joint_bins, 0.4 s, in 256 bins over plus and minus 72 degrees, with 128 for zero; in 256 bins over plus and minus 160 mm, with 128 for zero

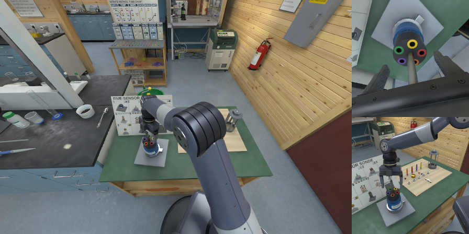R joints -67 50 61 14 74 69, 228 527 197, -25 3 -97, -13 -99 0, 95. Torso joints 551. Base. Head 33 49. Camera 6 198 774, 56 36 -75, 54 -84 0

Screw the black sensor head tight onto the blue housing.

133 134 125 140 132 119 220 128 128 128 128 128 128
